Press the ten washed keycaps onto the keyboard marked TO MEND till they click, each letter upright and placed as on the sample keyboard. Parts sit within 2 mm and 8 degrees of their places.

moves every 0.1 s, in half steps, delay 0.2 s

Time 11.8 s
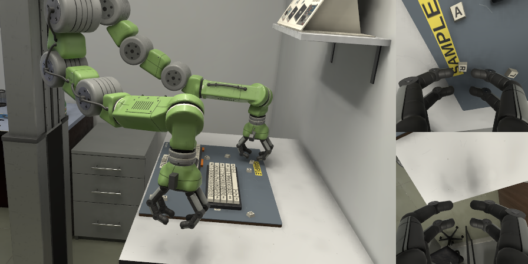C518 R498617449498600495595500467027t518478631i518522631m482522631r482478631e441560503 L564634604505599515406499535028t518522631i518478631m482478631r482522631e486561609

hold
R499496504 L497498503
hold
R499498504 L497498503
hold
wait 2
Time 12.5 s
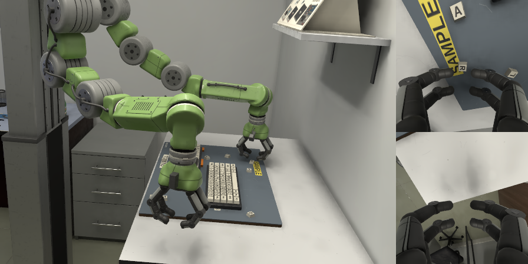C518 R498617449498600495595500468027t518478631i518522631m482522631r482478631e441560503 L564634605505599515406499535028t518522631i518478631m482478631r482522631e486561609

L497510503
L497522503499502498500
L497524503
L498520501
hold
L497506503i500499500
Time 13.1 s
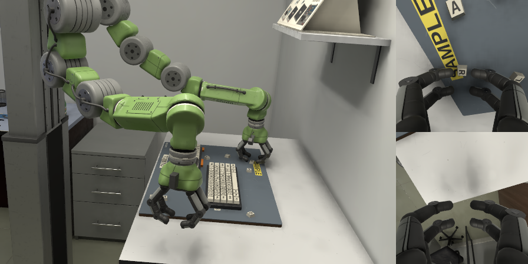C518 R498617449498600495595500468027t518478631i518522631m482522631r482478631e441560503 L564638605506599515407500536027t518522631i518478631m482478631r482522631e485562610

hold
hold
L498496501t500498501i500502501m500503500r500497500
L498486501t500493501i500508501m500509500r500491500
L498486501t500495500i500506500m500505499r500495499
Lt500498498i500504498m500504498r500496498
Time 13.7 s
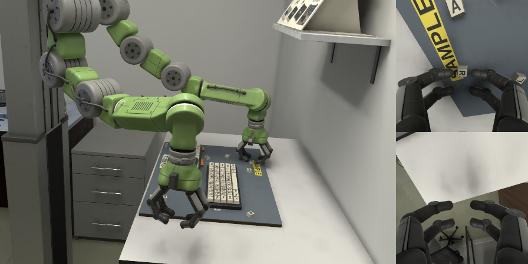C518 R498617449498600495595500468027t518478631i518522631m482522631r482478631e441560503 L564638605506599514407500536025t518521631i518479631m482480631r482520631e486562610

Lt500501500i500502500m500502500r500498500
Lt500498501i500504501m500504501r500496501
Lt500496501i500504501m500504501r500496501
Lt500495500i500504500
Lt500500499i500501499m500501499r500499499
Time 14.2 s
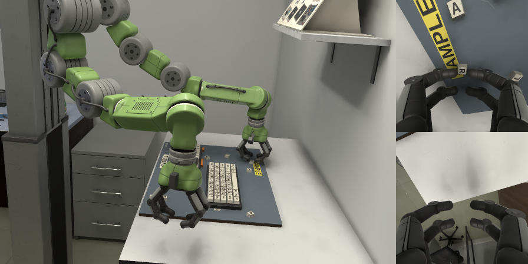C518 R498617449498600495595500468027t518478631i518522631m482522631r482478631e441560503 L564637605506599515407500536013t518516631i518486631m482487631r482513631e485562610

Lt500498499i500504498m500504498r500496498
hold
Lt500498499i500504498
Li500505498
hold
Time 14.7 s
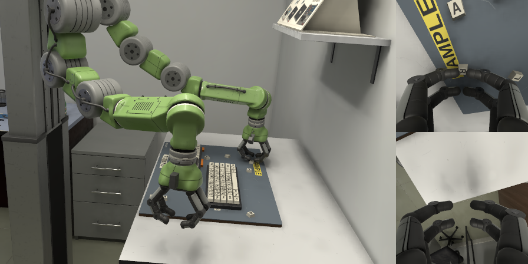C518 R498617449498600495595500468027t518478631i518522631m482522631r482478631e441560503 L564637605506599515407500536010t518514631i518488631m482492629r482508629e485562610

L497496503t500497499
L497484503
L498468501500502500500
L496452501500504500500
L491446502500510500500
